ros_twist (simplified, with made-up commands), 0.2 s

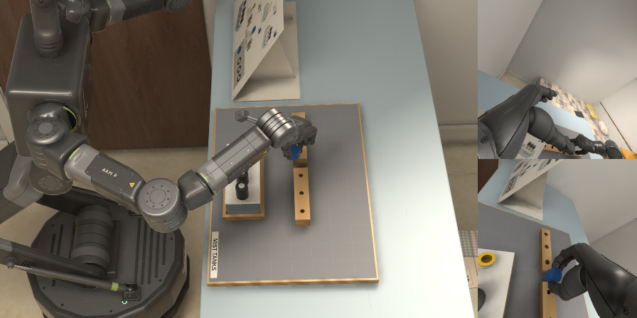R 619 -158 111, 1 0 -100, 51 86 0, 25, tips 15 26 124, 24 65 125, 6 66 125, -10 42 56, -22 41 51. L 573 215 415, 20 -95 -24, -97 -22 5, 96, tips 15 12 123, 21 -106 124, 4 -106 125, -13 -107 122, -28 -104 102. Base. Camera 558 -1422 1637, -4 63 -77, 100 -2 -7

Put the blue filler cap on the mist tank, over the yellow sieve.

right_twist: {linear: {x: -0.216, y: 0.054, z: 0.072}, angular: {x: 0.00, y: 0.01, z: 0.23}}
right_gripper: {position: 0.010}
right_thumb: {thumb_x: 0.002, thumb_y: 0.005, thumb_z: 0.000}
right_index: {index_x: -0.001, index_y: -0.005, index_z: -0.002}
right_middle: {middle_x: 0.000, middle_y: -0.005, middle_z: -0.002}
right_ring: {ring_x: -0.001, ring_y: 0.006, ring_z: -0.001}
right_little: {little_x: 0.000, little_y: 0.000, little_z: 0.000}
left_twist: {linear: {x: 0.000, y: 0.000, z: 0.000}, angular: {x: 0.00, y: 0.00, z: 0.00}}
left_gripper: {position: 0.096}
left_thumb: {thumb_x: 0.000, thumb_y: 0.000, thumb_z: 0.000}
left_index: {index_x: 0.000, index_y: 0.000, index_z: 0.000}
left_middle: {middle_x: 0.000, middle_y: 0.000, middle_z: 0.000}
left_ring: {ring_x: 0.000, ring_y: 0.000, ring_z: 0.000}
left_little: {little_x: 0.000, little_y: 0.000, little_z: 0.000}
cmd_vel: {linear: {x: 0.000, y: 0.000}, angular: {z: 0.00}}
